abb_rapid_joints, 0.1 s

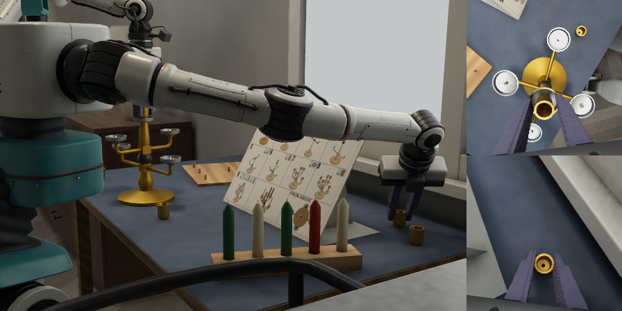R joints 64 56 -58 29 -74 69 -71, 588 -575 30, 46 31 -83, 55 -84 0, 28. L joints 138 16 -123 100 -45 71 164, 410 61 240, 0 0 -100, -98 -21 0, 39. Torso joints 257. Base. Camera -581 -980 401, 78 59 -19, 60 -80 0
T_ROB_R: MoveAbsJ [63.9,56.3,-57.5,29.4,-73.9,69.5,-71.1], vmax, fine, tool0;
T_ROB_R: g_MoveTo 28.0;
T_ROB_L: MoveAbsJ [138.2,15.9,-123.5,99.7,-45.0,71.4,164.3], vmax, fine, tool0;
T_ROB_L: g_MoveTo 39.3;
Set_torso [257.0];
Set_base [0.0,0.0,0.0];

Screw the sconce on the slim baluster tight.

T_ROB_R: g_MoveTo 0.1;
T_ROB_L: MoveAbsJ [139.3,15.2,-124.9,99.7,-43.6,70.4,171.2], vmax, fine, tool0;
T_ROB_L: g_MoveTo 0.3;
Set_base [0.1,0.0,0.0];
